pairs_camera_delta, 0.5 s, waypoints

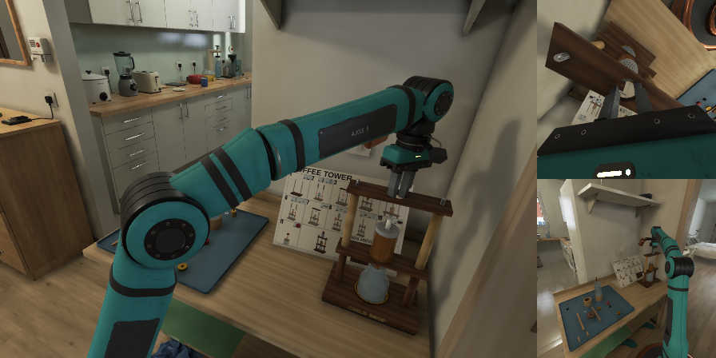R 309 36 688, -4 90 44, -92 13 -36, 26. Base. Camera 676, 4 -90 -44

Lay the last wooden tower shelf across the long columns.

position x=+0 y=-2 z=-1 rotation rx=+0.1 ry=+0.9 rz=+0.3 grip=+6 | base forward=+0 left=+0 turn_left=+0.0
